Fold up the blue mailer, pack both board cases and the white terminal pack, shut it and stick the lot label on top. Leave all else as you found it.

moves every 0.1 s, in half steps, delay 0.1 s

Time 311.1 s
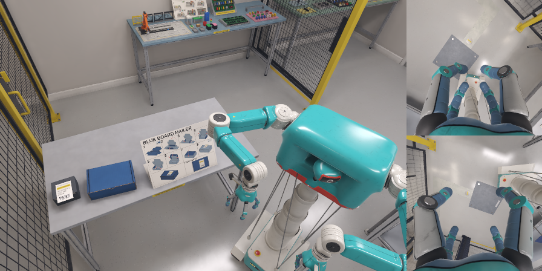C547 R551748382492599490600508495100t500443623i557500623m500557623r443500623e530701452 L601756319478595476408472473036t500524623i525500623m500475623r476500623e688709310

B557451433
B551449452
R508500482 B545448460
B541447466
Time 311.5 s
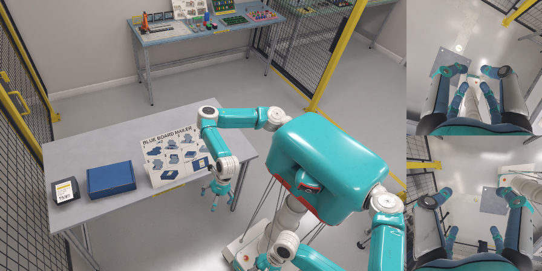C547 R526747390489599492596509472100t500443623i557500623m500557623r443500623e520700461 L560756316473594482404471495036t500524623i525500623m500475623r476500623e644709287

B537445473
B532443479
L506502494 B527442484
R504500495 B522441490
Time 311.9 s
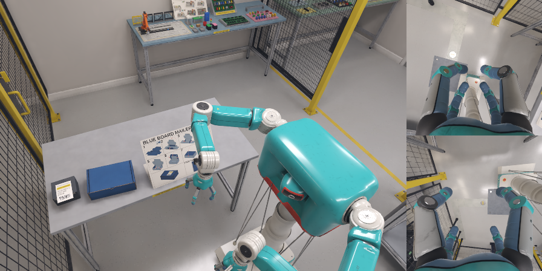C547 R509747397488599494591509459100t500443623i557500623m500557623r443500623e512700468 L532756319470594486405471508036t500524623i525500623m500475623r476500623e609709277

B517440496
B512439503
B508438509
B504437515
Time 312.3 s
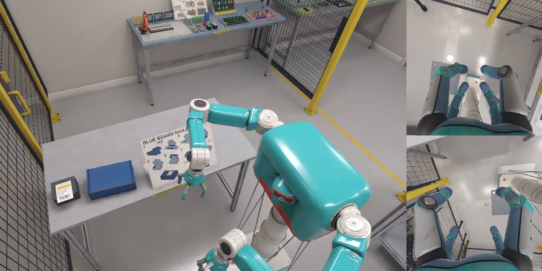C547 R501747401487599495588509452100t500443623i557500623m500557623r443500623e510700472 L519756322469594488405471515036t500524623i525500623m500475623r476500623e590709274

L505500497 B505437520
R505500493 B512438504
L499500503 B527439499
R486508499 B540440516
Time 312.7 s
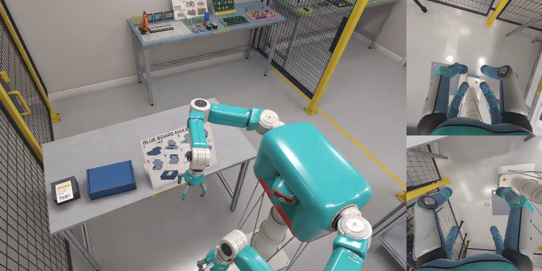C547 R500746401486599495587509452100t500443623i557500623m500557623r443500623e507700471 L518755322468594488406470516036t500524623i525500623m500475623r476500623e588709274

B550442520
B557443522
B563444523
B567445524
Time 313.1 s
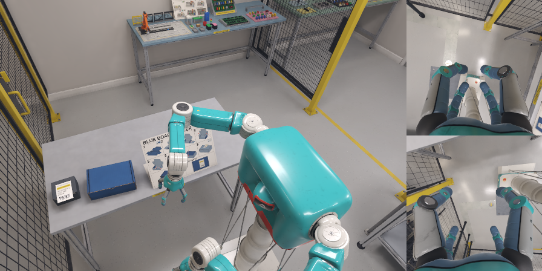C547 R481747394487599495587509452100t500443623i557500623m500557623r443500623e490700466 L498756315469594488406471516036t500524623i525500623m500475623r476500623e568709267

L501502497 B569446524
B566447524
B561448524
B553449524
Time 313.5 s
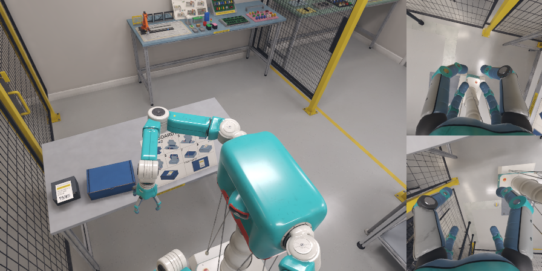C547 R453748383487599495587509452100t500443623i557500623m500557623r443500623e465700456 L470756304469594488406471516036t500524623i525500623m500475623r476500623e543709257

B543449525
B532450525
B519450525
hold
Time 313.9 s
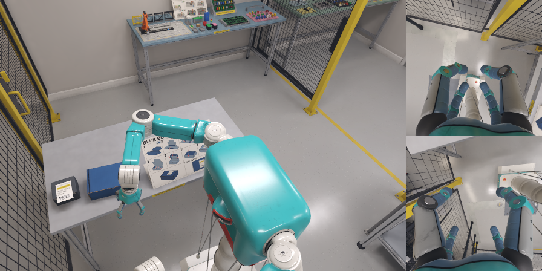C547 R439747378487599495587509452100t500443623i557500623m500557623r443500623e449700450 L456756299469594488406471516036t500524623i525500623m500475623r476500623e527709251

hold
hold
hold
hold
